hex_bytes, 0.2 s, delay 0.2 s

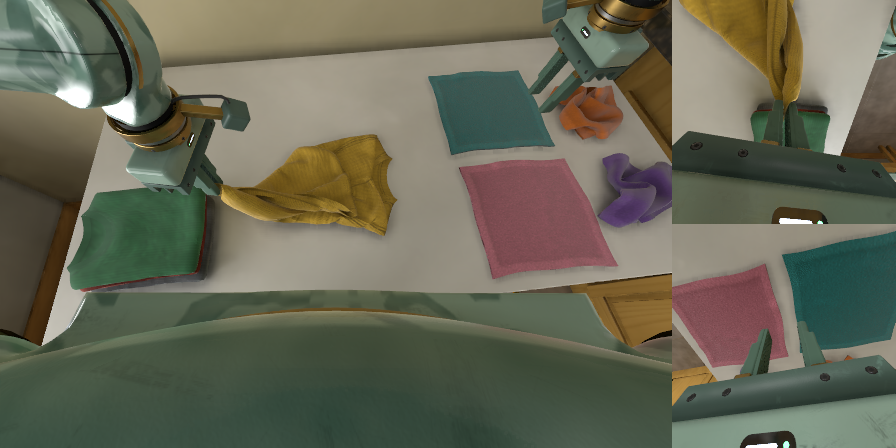R 368 333 373, 1 100 -1, -12 1 99, 34. L -193 341 198, -1 100 0, -11 0 -99, 5. Base. Head 0 69. Camera 1291, 0 93 36, 100 0 0

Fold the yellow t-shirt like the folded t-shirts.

800800800800800800B0479680C8938167E8721FFF800800800800800
